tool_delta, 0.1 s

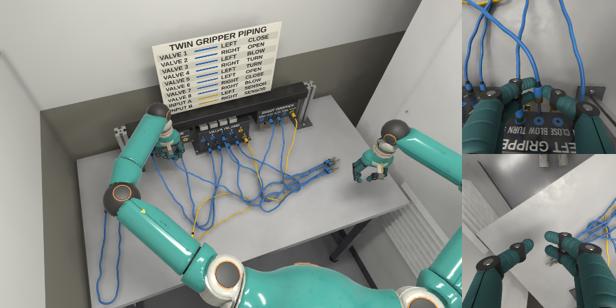R 468 926 565, 0 100 -1, -99 0 15, 15, tips 0 -16 146, 12 16 146, -12 16 147. L -197 992 688, 4 100 3, -96 5 -29, 7, tips 0 12 144, 12 -12 146, -12 -13 146. Base. Camera 1128, 2 82 58, 100 -2 0

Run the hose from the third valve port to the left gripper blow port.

R500500500500500500501t500500500i500501501m500501500 L492504499509498505493t500489495i500509497m500509497 B500500500
